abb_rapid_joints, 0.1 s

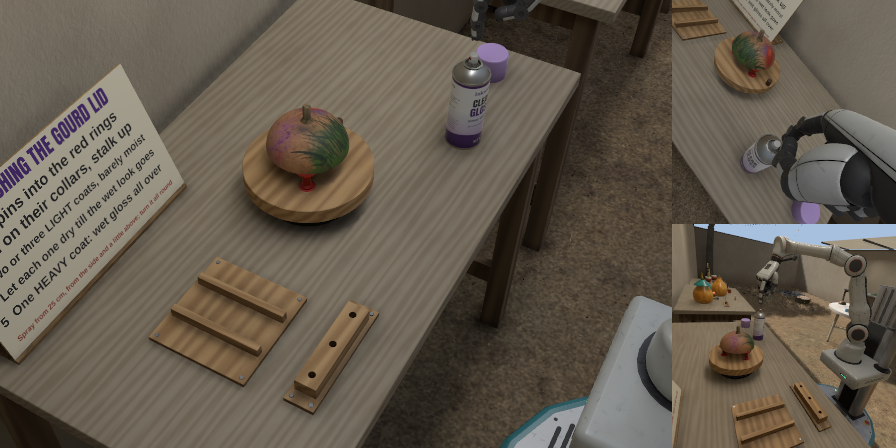R joints 44 14 75 -10 99 -94, 492 -328 1053, -25 -8 -96, 91 32 -26, 0, tips 46 111 134, 41 156 172, 8 57 91, -14 53 85, -31 53 78. Torso joints 367. Base. Camera 167 902 1920, 33 -58 -74, -87 -49 0
MoveAbsJ [44.1,13.7,75.0,-10.3,98.6,-94.4], vmax, fine, tool0;
g_MoveTo 0.0;
Set_thumb [46.5,111.0,134.4];
Set_index [40.9,155.9,172.2];
Set_middle [7.8,57.0,91.1];
Set_ring [-13.7,53.1,84.8];
Set_little [-31.3,53.2,77.7];
Set_torso [367.5];
Set_base [0.0,0.0,0.0];

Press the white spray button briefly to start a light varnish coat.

MoveAbsJ [44.2,13.5,76.3,-9.7,97.2,-94.3], vmax, fine, tool0;
Set_thumb [46.4,111.0,134.0];
Set_index [40.5,155.5,172.2];
Set_middle [7.7,57.1,90.8];
Set_ring [-13.6,53.4,83.9];
Set_little [-31.0,53.3,77.4];
Set_base [0.1,0.0,0.0];
